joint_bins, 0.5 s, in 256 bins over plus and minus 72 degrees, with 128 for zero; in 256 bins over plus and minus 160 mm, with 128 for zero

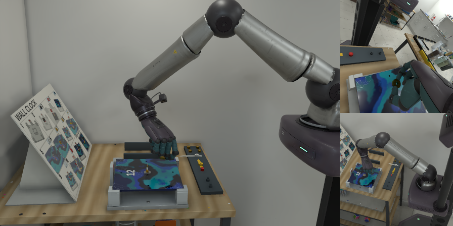R joints 5 60 -22 74 -146 -87 11, 505 -99 935, 0 1 -100, -67 74 0, 11, tips 18 29 106, 18 64 108, 7 45 65, -10 42 58, -22 41 53. Torso joints 776. Base. Camera 599 789 1352, -12 -95 -28, -99 11 4

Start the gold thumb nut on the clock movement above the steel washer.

104 145 98 108 127 114 81 0 128 128 128 128 128 128 128 128 128 128 128 128 128 128 128 128 128 128 128
